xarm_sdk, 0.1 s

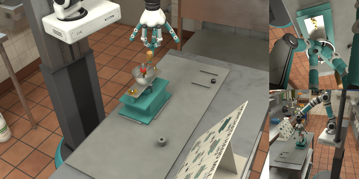R 475 95 279, 2 -6 -100, 55 -83 6, 20, tips 0 -13 144, 96 -31 142, 13 15 146, -13 15 146, -96 -32 142. Base. Camera 1179 -685 883, -57 53 -63, 72 69 -8
arm.set_servo_cartesian([475.2, 94.9, 278.8, 176.6, 1.0, 33.4])
arm.set_gripper_position(105)
arm.move_thumb(0.0, -13.5, 144.3)
arm.move_index(96.5, -31.4, 142.1)
arm.move_middle(12.9, 15.2, 146.1)
arm.move_ring(-12.6, 15.3, 146.0)
arm.move_little(-96.3, -31.5, 142.2)
base.move(0.0, 0.0, 0.0)

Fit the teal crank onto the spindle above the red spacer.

arm.set_servo_cartesian([487.0, 45.3, 281.8, 175.7, 0.5, 20.7])
arm.set_gripper_position(25)
arm.move_thumb(0.0, 5.5, 131.4)
arm.move_index(96.2, -31.2, 142.3)
arm.move_middle(-8.0, -0.8, 130.1)
arm.move_ring(7.5, 0.2, 130.1)
arm.move_little(-96.0, -31.4, 142.3)
base.move(-0.1, -0.1, 0.0)
